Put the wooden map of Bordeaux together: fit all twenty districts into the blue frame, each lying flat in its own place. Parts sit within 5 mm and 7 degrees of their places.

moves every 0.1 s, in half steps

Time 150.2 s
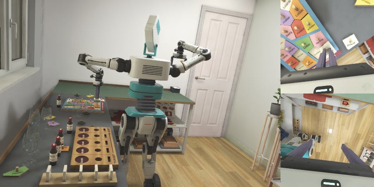C513 R600552779500600500597500525128e646502723 L411642754500600500530500595011e388543690

L507524490500510500500
L502512498500504500500
L500504500
hold
hold
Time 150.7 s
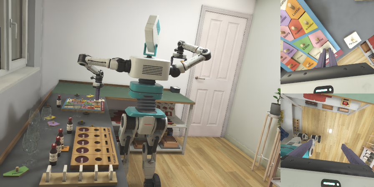C513 R600552779500600500597500526128e646502723 L412644753500600500534500594011e388544690

hold
hold
L500500500494500492500
L500502500489500483500
L500508502493500486500
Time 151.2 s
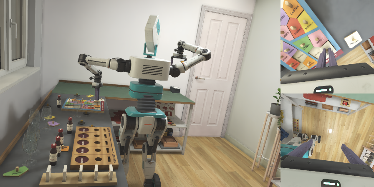C513 R600552779500600500597500526128e646502723 L412645753508600495534502594011e389544691

L500512502
L496510502
L494504502500500502500
L496502502502500506500
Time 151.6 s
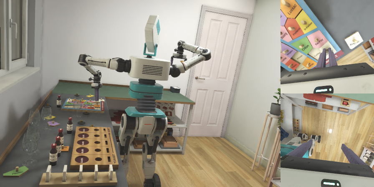C513 R600552779500600500597500526128e646502723 L411646754509600495534502594011e389545692

L498504502505500510500
L498506500507500512500
L500508500507500510500
L500508500506500506500
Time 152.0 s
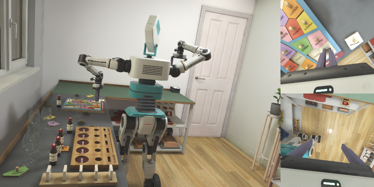C513 R600552779500600500597500526128e646502723 L411648753500600500534500594011e389545691

L500506500502500502500
L500504500
hold
hold
L500504500500500500520
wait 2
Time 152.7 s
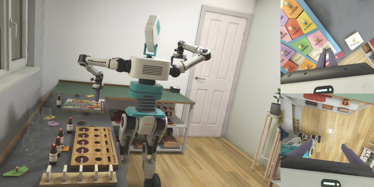C513 R600552779500600500597500526128e646502723 L411648753500600500534500594011e389545691

hold
L500502500
hold
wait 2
L500496500
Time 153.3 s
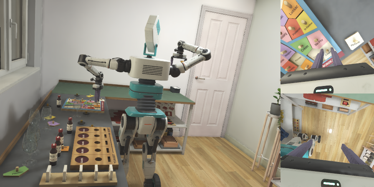C513 R600552779500600500597500526128e646502723 L411648753500600500534500594031e389545691

L500492500500502500500
L502480504500504500500
L501468510500506500500
L505462528500508500500
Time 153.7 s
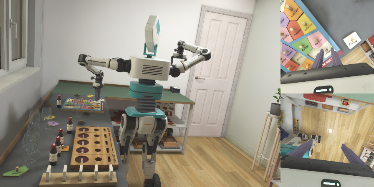C513 R600552779500600500597500526128e646502723 L412644755500600500536500593031e388544691

L510462549500508500500
L514472575500510500500
L517488593498510500500
L517504595498510500500
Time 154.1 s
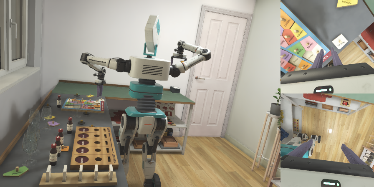C513 R600552779500600500597500526128e646502723 L414638770500600500543500590031e391542704

L516514587500510500500
L511522563502508500500
L506524540502506500500
L503518520502504500500
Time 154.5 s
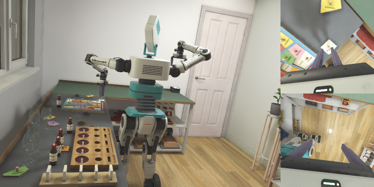C513 R600552779500600500597500526128e646502723 L417642784500600499548501588031e396545719

L502510506
L498502500502502500500
hold
L500500500
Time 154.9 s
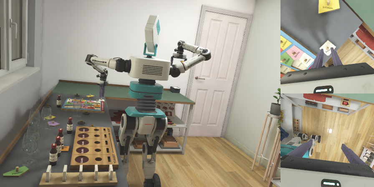C513 R600552779500600500597500526128e646502723 L417643785500600500550500587031e397545719

hold
hold
L500510500
L500520502
L500528502
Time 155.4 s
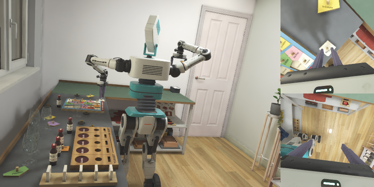C513 R600552779500600500597500526128e646502723 L417646785500600500550500587031e397546720

L500530500
L500524500
L500514500
L500506500
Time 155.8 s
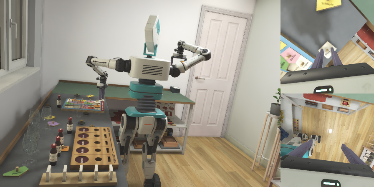C513 R600552779500600500597500526128e646502723 L417651785500600500550500587031e398549721

hold
hold
L498500500500500500469
hold
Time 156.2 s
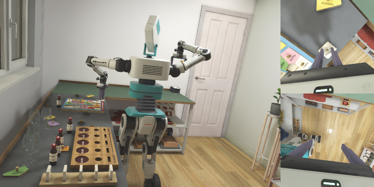C513 R600552779500600500597500526128e646502723 L417651785500600500550500587031e398549721

L500500500
hold
hold
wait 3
L500496500
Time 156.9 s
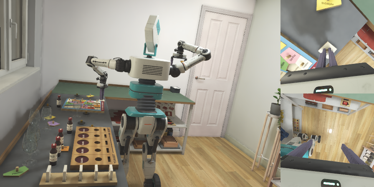C513 R600552779500600500597500526128e646502723 L417651785500600500550500587011e398549721

L500490500
L500476500500498500500
L500462498500496500500
L499452490500496500500
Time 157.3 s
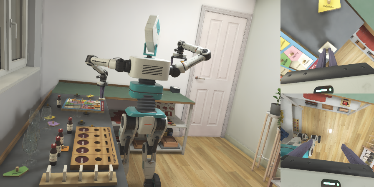C513 R600552779500600500597500526128e646502723 L417645785500600500548500588011e397547720

L495448476500494500500
L490456451500494500500e478476451
L486468425498496500500e474482431
L483478407498496500500e471488406
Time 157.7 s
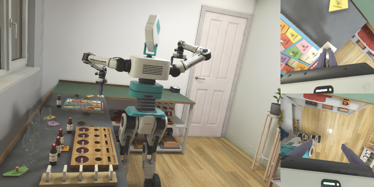C513 R600552779500600500597500525128e646501723 L414636772500600500545500589011e392542708

L481484395498494500500
L482488391500494498500
L480492391498494500500
L480500391498496500500
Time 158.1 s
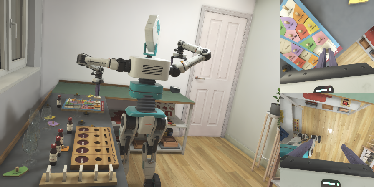C513 R600552779500600500597500526128e646502723 L410634749500600501541499591011e388544683

L480508391498496500500
L480514391498494500500
L479516395498494500500
L483522409498494500500e539524398
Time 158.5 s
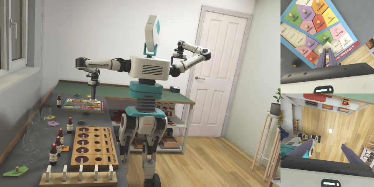C513 R600552779500600500597500526128e646502723 L406637725500600501537499593011e394549656

L486526425e536518424
L490530451500496500500
L495530474500496500500
L497520490
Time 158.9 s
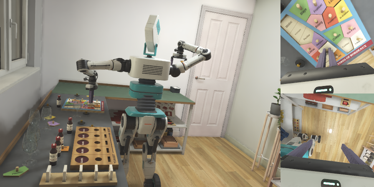C513 R600552779500600500597500526128e646502723 L404643716500600501535499594011e399551645

L498510498
L500504500
hold
hold
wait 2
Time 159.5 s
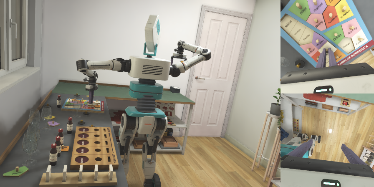C513 R600552779500600500597500526128e646502723 L404644716500600501535499594011e399551645

L500500502510498495500
L502502502519498489500
L502506500514498493500
L500510500
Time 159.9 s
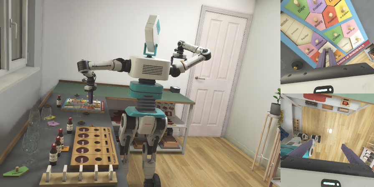C513 R600552779500600500597500526128e646502723 L405644716505599510533489594011e403552639

L498508498
L496504494498500500500
L496504494494500502500
L498506498490500505500
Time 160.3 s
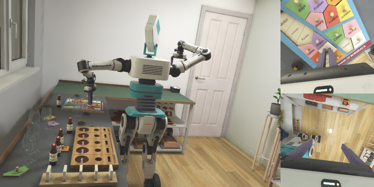C513 R600552779500600500597500526128e646502723 L404646715505600508533491594011e402551640

L500508502488500507500
L502508502490500505500
L502508502494500504500
L502508502e489488515
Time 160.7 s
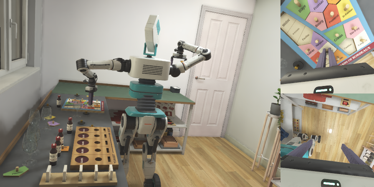C513 R600552779500600500597500526128e646502723 L404648715500600500533499594011e398550646

hold
hold
hold
L500502502500500500520
hold
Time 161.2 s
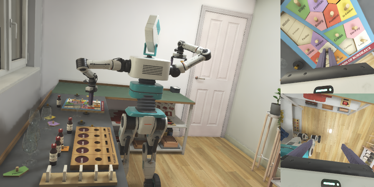C513 R600552779500600500597500526128e646502723 L404648716500600500533500594011e397549648

hold
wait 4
L500500500
hold
hold
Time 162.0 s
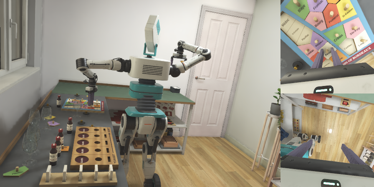C513 R600552779500600500597500525128e646502723 L404648716500600500533500594031e397549648

L500494500
L500486500502502502500
L500472506504502506500
L495460516504502508500
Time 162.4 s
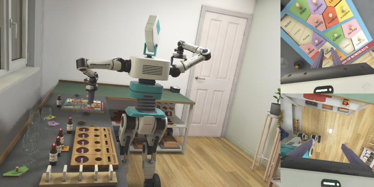C513 R600552779500600500597500526128e646502723 L404644717497600502534499594031e398549646

L488462545503504510500
L482474573503504510500
L477484593503504512500
L475488601503504512500
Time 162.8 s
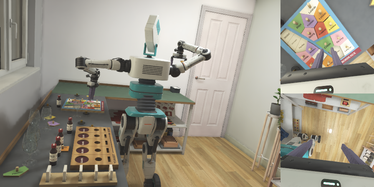C513 R600552779500600500597500526128e646502723 L400638733489599505537500593031e393548658

L475490605505504512500
L475490605505504510500
Re500498500 L475490605505506510500e489482600
L475490605505506512500
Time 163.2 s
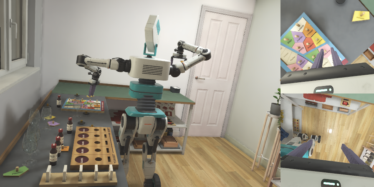C513 R600552779500600500597500526128e646502723 L394636756481598508540500591031e388545680

L475494607507504512500
L477502605505504512500
L475506605505504512500
L475508605507504510500
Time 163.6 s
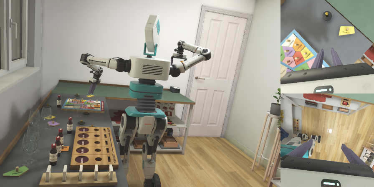C513 R600552779500600500597500526128e646501723 L389636780473595512543501590031e390544701

L475510605507504510500
L475510605507506512500
L475512605507506512500e538508584
L473512601507504512500e544514580
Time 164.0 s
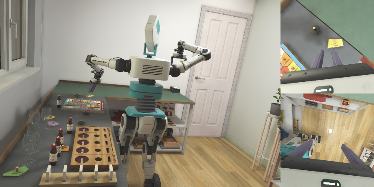C513 R600552779500600500597500526128e646502722 L383639803466592518546500589031e397546720

L478514587505504512500
L483520563505504510500
L488518535
L493514512504502504500
